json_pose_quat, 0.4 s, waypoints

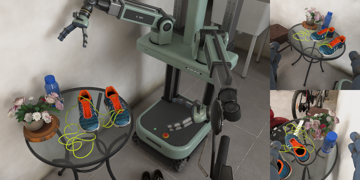R 604 -348 1070, 77 21 -60, 29 -96 5, 126, tips 0 -75 146, 12 74 147, -12 74 147. L 595 299 950, 38 -87 -32, -88 -45 18, 126, tips 0 75 145, 12 -74 147, -12 -74 147. Camera 1319 698 1758, -58 -50 -64, -65 76 1
{"right": {"position": [0.604, -0.348, 1.070], "rotation": [0.045, -0.883, -0.143, -0.444], "gripper": 0.126, "thumb": [0.000, -0.075, 0.146], "index": [0.012, 0.074, 0.147], "middle": [-0.012, 0.074, 0.147]}, "left": {"position": [0.595, 0.299, 0.950], "rotation": [0.366, 0.720, -0.377, 0.454], "gripper": 0.126, "thumb": [0.000, 0.075, 0.145], "index": [0.012, -0.074, 0.147], "middle": [-0.012, -0.074, 0.147]}}

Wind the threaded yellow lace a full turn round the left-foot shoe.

{"right": {"position": [0.604, -0.348, 1.000]}, "left": {"position": [0.594, 0.299, 0.880]}}
